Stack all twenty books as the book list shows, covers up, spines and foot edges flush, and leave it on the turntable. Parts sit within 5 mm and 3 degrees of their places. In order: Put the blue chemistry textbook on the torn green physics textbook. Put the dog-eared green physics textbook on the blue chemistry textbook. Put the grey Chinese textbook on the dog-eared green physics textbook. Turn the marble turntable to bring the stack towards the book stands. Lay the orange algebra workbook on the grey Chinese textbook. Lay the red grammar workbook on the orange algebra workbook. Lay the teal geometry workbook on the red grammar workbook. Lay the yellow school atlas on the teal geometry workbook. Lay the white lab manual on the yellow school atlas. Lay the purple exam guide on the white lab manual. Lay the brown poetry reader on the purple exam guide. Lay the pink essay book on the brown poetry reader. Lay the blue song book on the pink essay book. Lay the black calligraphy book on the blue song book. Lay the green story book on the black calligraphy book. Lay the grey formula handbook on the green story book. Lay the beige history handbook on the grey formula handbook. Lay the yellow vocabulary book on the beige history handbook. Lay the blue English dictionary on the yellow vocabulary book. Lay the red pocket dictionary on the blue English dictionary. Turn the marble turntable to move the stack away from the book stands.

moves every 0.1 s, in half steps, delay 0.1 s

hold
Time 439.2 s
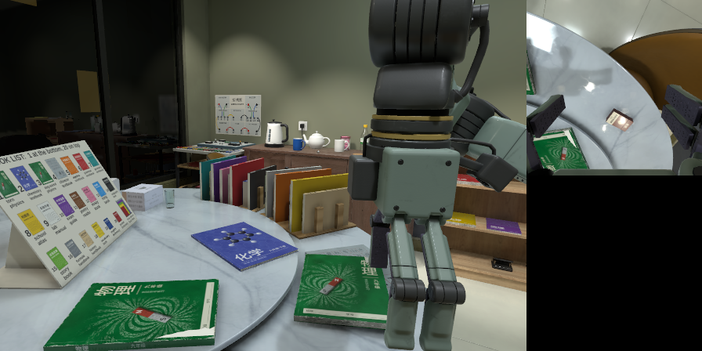C513 R532547321500600500488500401120e581509393

R500496500
R500486500e500486500
R500476500e500476500
R500478500e500476500
hold
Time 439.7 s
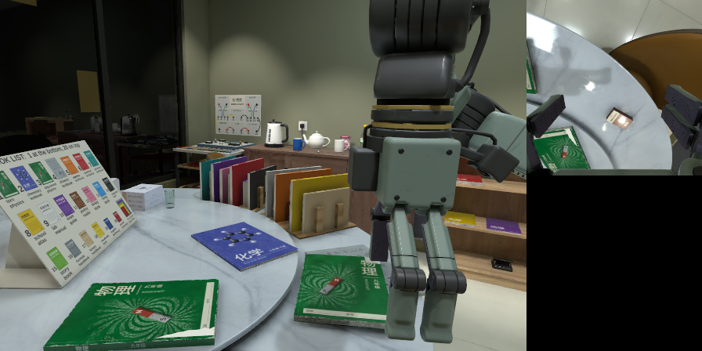C513 R532544321500600500488500401120e581506393

hold
hold
hold
hold
B500498501
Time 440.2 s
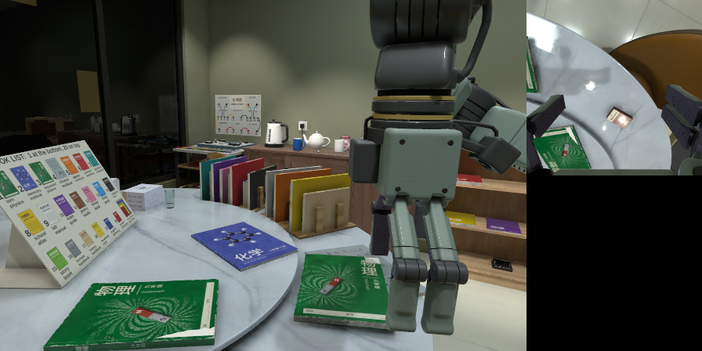C513 R532543321500600500488500401120e581505393

B499495502
B497491504
B495487507
B494483509
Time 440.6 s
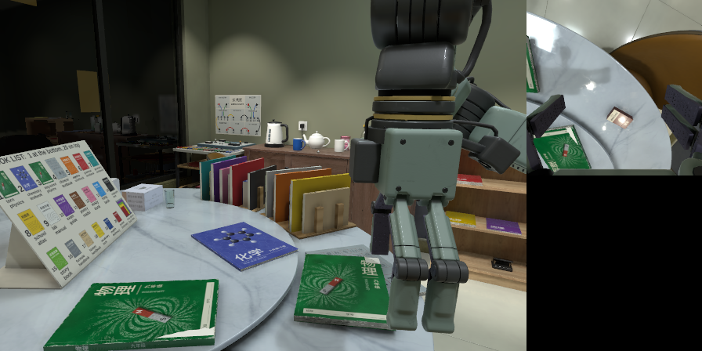C513 R532543322500600500489500401120e581505395

B493478511
B492474512
B491471514
B491468516
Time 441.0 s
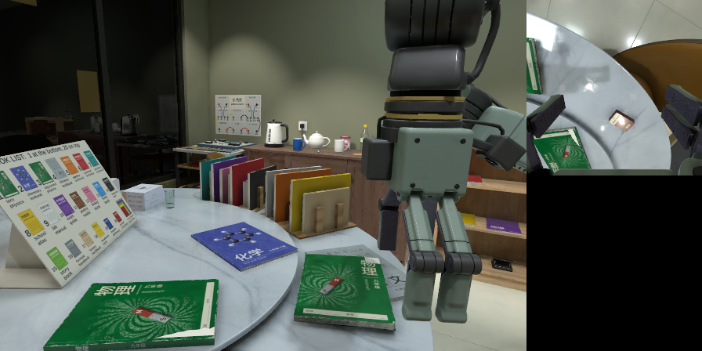C513 R536543325500600500492500400120e583505399

B490465518
B489462519
B487459520
B487457521
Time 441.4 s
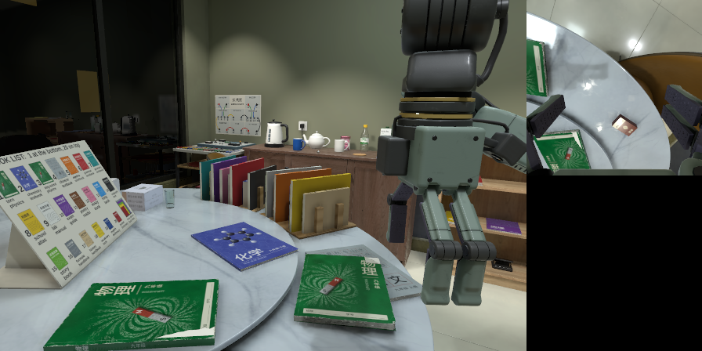C513 R542543331500600500497500400120e585505407

B487456522
B486454523
B486454523
B486454523
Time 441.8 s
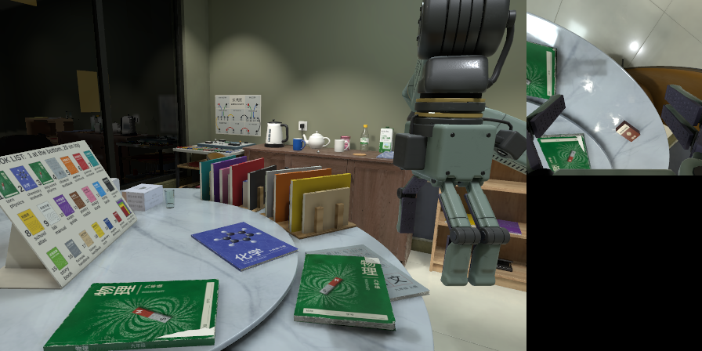C513 R549543339500600500503500400120e588505418

B486453523
B486453523
B486454523
B487455523
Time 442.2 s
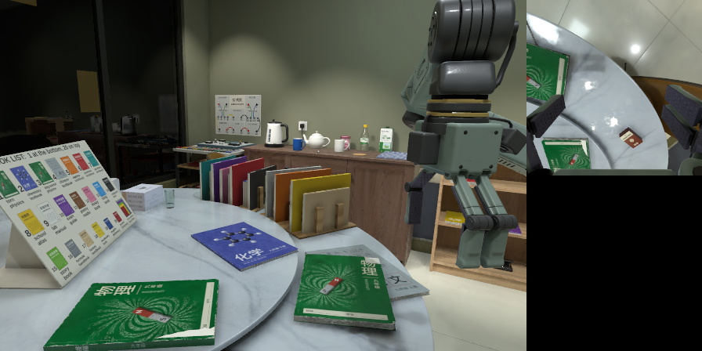C513 R557543348500600500510500400120e590505429

B487457522
B488458521
B488460520
B489463518
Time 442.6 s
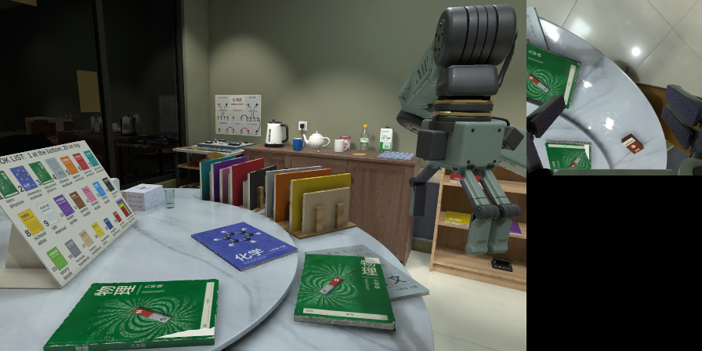C513 R563543357500600500516500401120e591505439

B489465518
B490468516
B491472514
B492475512
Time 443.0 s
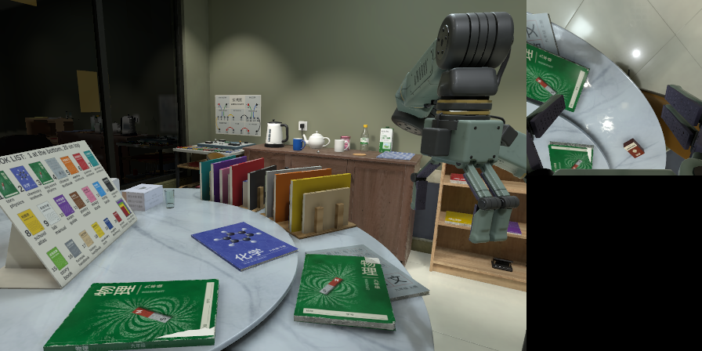C513 R568543365500600500521500402120e591505450

B494479510
B495483508
B496487507
B497492505
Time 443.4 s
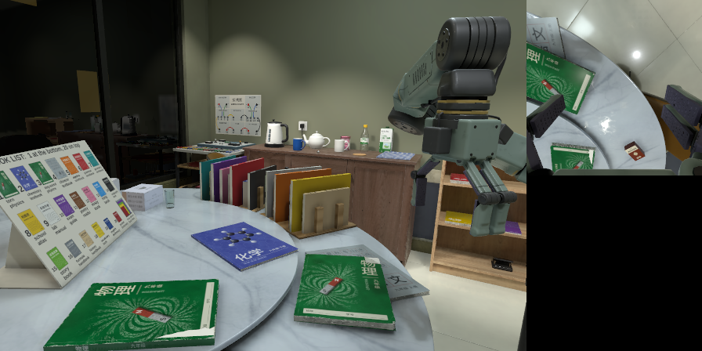C513 R570543369500600500524500403120e591505454

hold
hold
hold
hold
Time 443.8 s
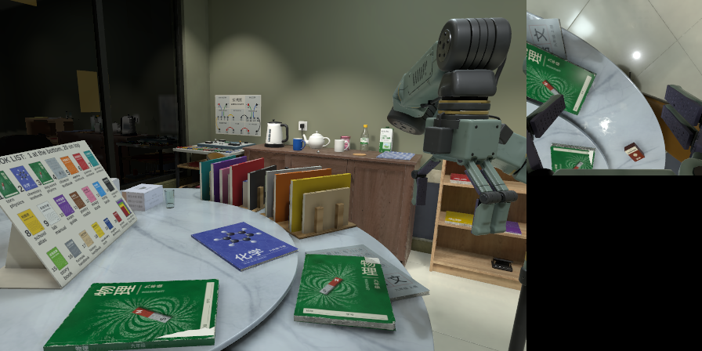C513 R571543369500600500525500403120e591505455

hold
R494506480491508496460
R485510460482518492460
R480514445476526490460
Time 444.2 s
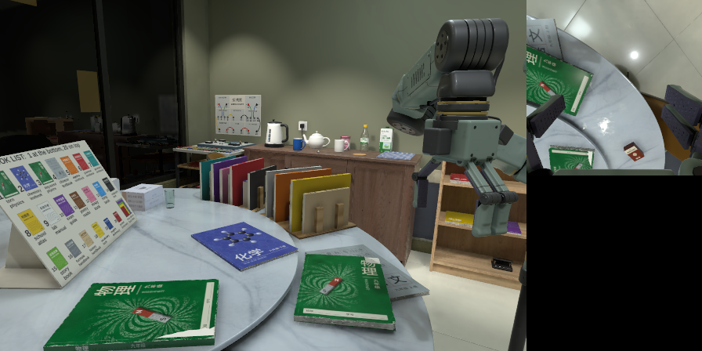C513 R570544367502600496521496402119e591506454

R478514442474528489460
R478514439471528488460
R482512437472526486460
R482508433472526486460
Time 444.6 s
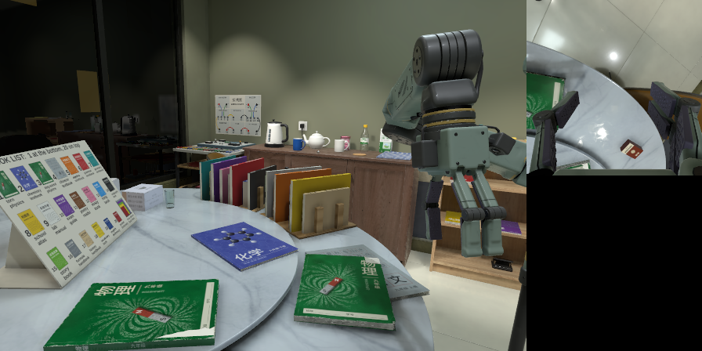C513 R566547355508597477501477403087e587512452

R485506431473526483460
R485504431472526481465
R488500431472524481500
R488496431473522480500
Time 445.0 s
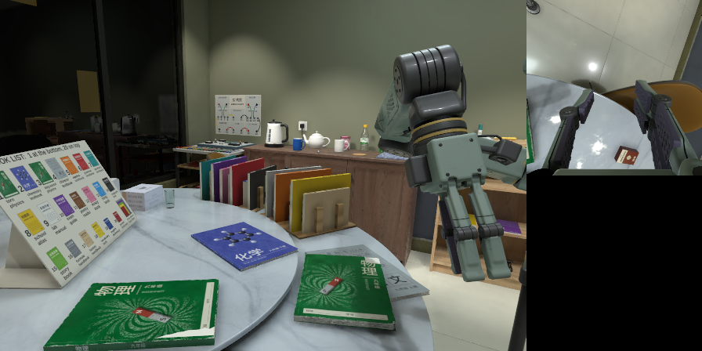C513 R563548341514589457479460410051e584519449

R491492432474522478500
R492492434473522476500
R493488433473522476500
R494484435473520476500
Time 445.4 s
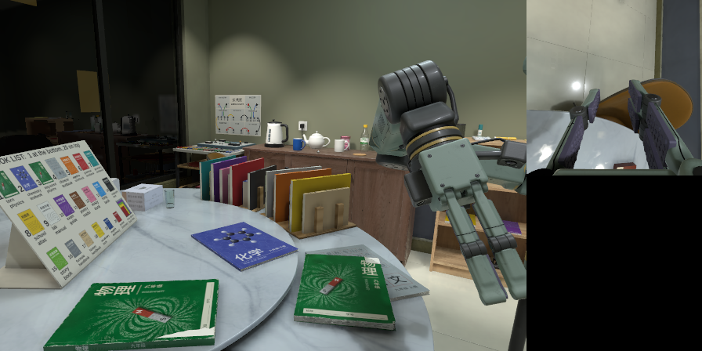C513 R561546327519577440459450424039e581527444

R496480438474518473500
R496478441474516473500
R496476441476516472500
R496472443475514470500
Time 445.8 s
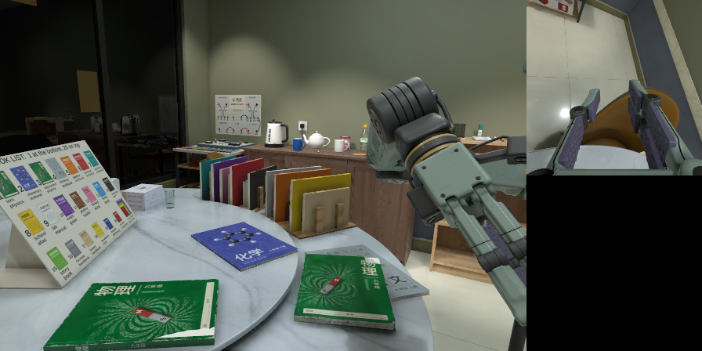C513 R560542314524561425440448439039e579534439

R497468445475514470500e494532476
R496466450475512470500e496528480
R497462452476512468500e498532479
R494462455476512468500
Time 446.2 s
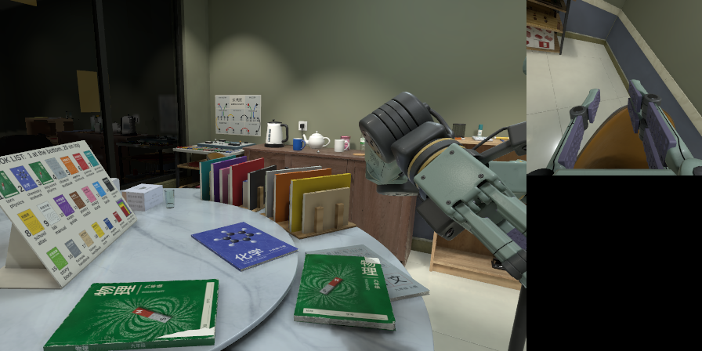C513 R559536303528542414425454453039e577540434

R495458457476510468500
R493458463476508468500
R491456466476508468500
R490454469476508468500
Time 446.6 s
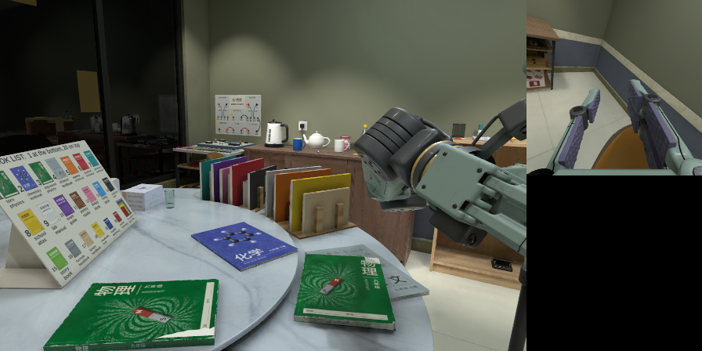C513 R558527294530520407413466465039e577547428

R489452472476506468500
R488450477475504466500
R484450483476504468500
R482450487475504466500
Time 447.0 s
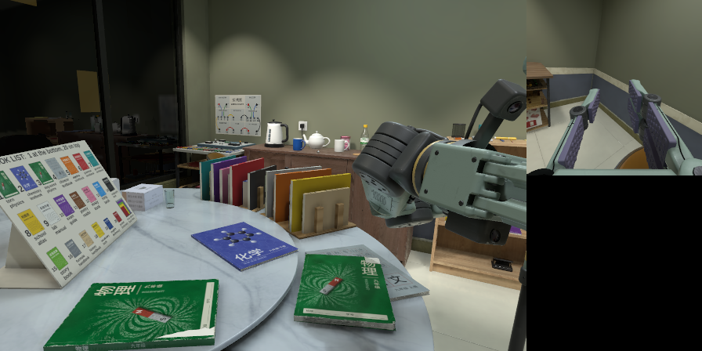C513 R556517289528498404405483473039e577554422

R481448490475504466500
R477450494476504468500
R473450501476502468500
R472450506475502466500
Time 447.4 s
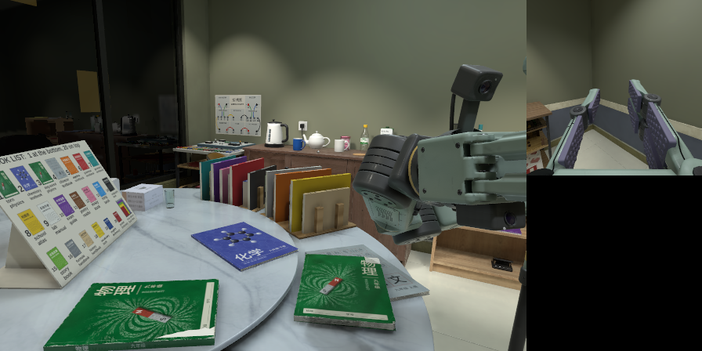C513 R551506287522475406403502477039e579560416

R471452509475502466500
R466450514473502467500
R464452517474500469500
R460456522474500469500
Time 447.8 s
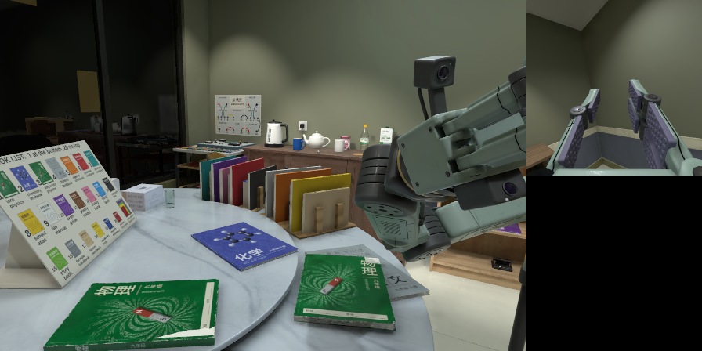C513 R545496289513455412405520475039e581566410

R458456527473498467500
R455458531473498467500
R454460536474498469500
R451464540474498469500
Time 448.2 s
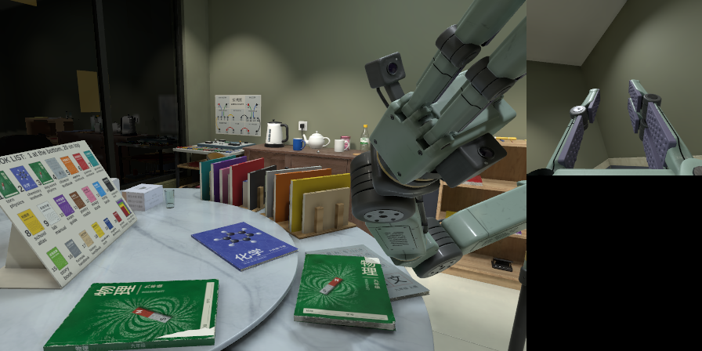C513 R536487295502438422412536469038e583571404

R448466546472498470500
R447472549472498470500
R447474554470498470500
R444476557470498470500
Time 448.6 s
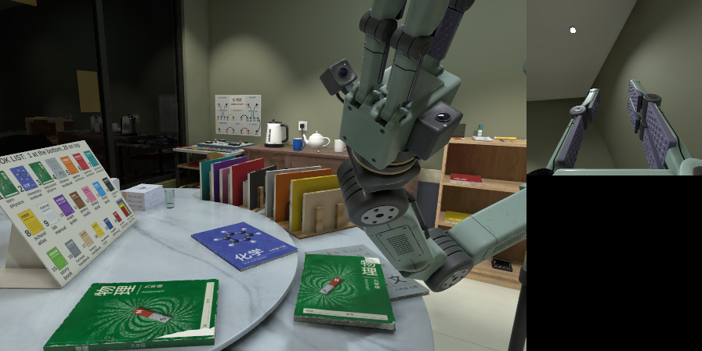C513 R524480306487424437424549458039e586576398

R448480555471498472500
R465488537481498481500
R486496517
R499498503
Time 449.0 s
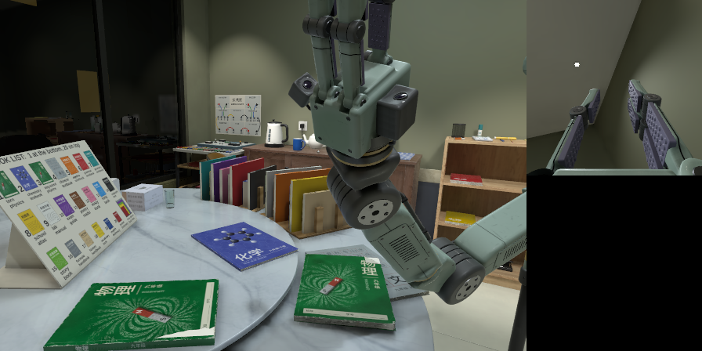C513 R516477314477419447431552450038e588578394

hold
hold
hold
R502498499
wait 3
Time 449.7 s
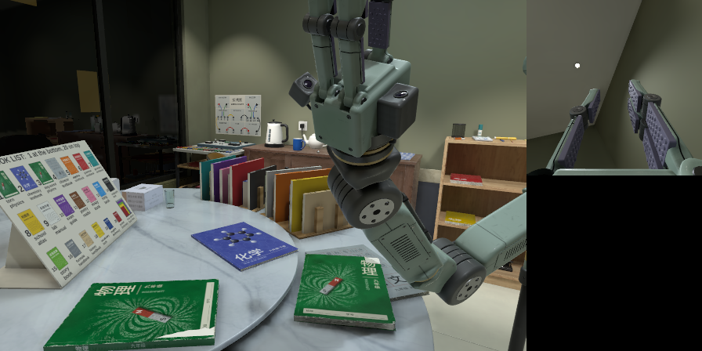C513 R516477314477418447431552450039e588578394

R477494528490498490500
R452490558477496478500
R439492576470496473500
R440496578468494474500
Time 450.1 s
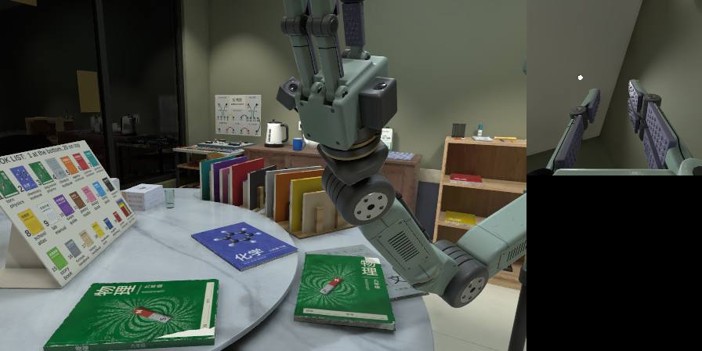C513 R510476321470416455437553443038e589578393

R440500582466494475500
R442502586464496476500
R442506590464496476500
R446508590465496478500
